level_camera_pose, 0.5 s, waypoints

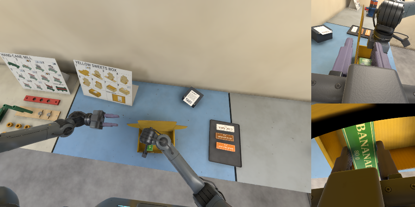R -38 835 69, 0 100 0, 100 0 -5, 44. L -213 655 156, 100 0 -4, -4 0 -100, 36. Base. Camera 944, 0 93 36, 100 0 0
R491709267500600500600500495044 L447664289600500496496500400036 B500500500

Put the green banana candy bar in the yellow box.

R491730269500600500600500495034
